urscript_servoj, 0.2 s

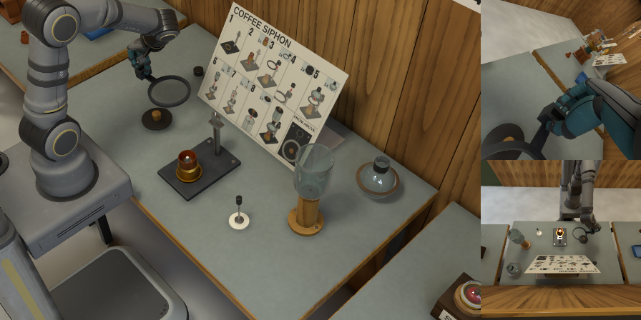R joints -8 10 -3 116 44 62 -115, 390 135 180, 1 0 -100, -9 100 0, 18, tips 12 22 104, 18 53 105, 4 53 105. Torso joints 512. Base. Camera -213 -915 1178, 44 48 -76, 74 -68 0
servoj([-0.1397, 0.1827, -0.0581, 2.0218, 0.7669, 1.0807, -2.0026])
rq_move(197)
set_thumb([0.012, 0.022, 0.104])
set_index([0.018, 0.053, 0.105])
set_middle([0.004, 0.053, 0.105])
set_torso([0.512])
set_base([0.000, 0.000, 0.0000])

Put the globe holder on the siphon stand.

servoj([-0.0696, 0.0384, -0.1386, 2.1208, 0.7870, 0.9917, -1.7998])
rq_move(244)
set_thumb([0.015, 0.044, 0.096])
set_index([0.017, 0.040, 0.100])
set_middle([0.004, 0.046, 0.102])
set_base([0.000, 0.000, 0.0001])
